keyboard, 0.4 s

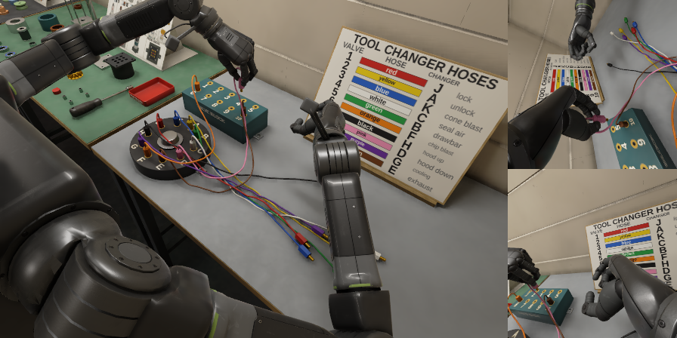R 116 451 588, -48 52 71, 73 -22 65, 14, tips 17 26 106, 17 66 107, 6 43 74, -10 40 65, -21 39 59. L -30 442 739, 18 94 30, -86 0 51, 7, tips 14 -33 124, 25 -57 126, 6 -54 125, -10 -43 55, -22 -42 51. Base. Camera 645, 0 73 68, 100 0 0

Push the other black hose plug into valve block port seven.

R> d21 f9 s12 k9 q8 l11 thumb -1 -3 1 index -1 6 1 middle 0 0 3 ring 0 0 3 little 0 -1 3 L> a32 f8 w38 q16 x7
